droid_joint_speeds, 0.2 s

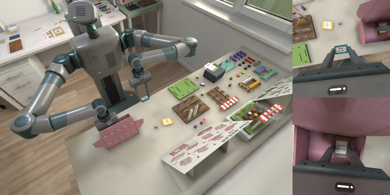R joints 89 43 -96 127 -109 84 -91, 544 -181 24, 25 -1 -97, -6 -100 0, 57. L joints 97 31 -82 134 -92 96 -81, 473 97 147, 26 -2 -97, -6 -100 0, 55. Torso joints 550. Base. Camera 1015 -170 941, -53 28 -80, 53 85 -6

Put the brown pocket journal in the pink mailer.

[0.00, 0.00, 0.00, 0.00, 0.00, 0.00, 0.00, 0.64, 0.00, 0.00, 0.00, 0.00, 0.00, 0.00, 0.00, 0.65, 0.000, 0.000, 0.000, 0.00]
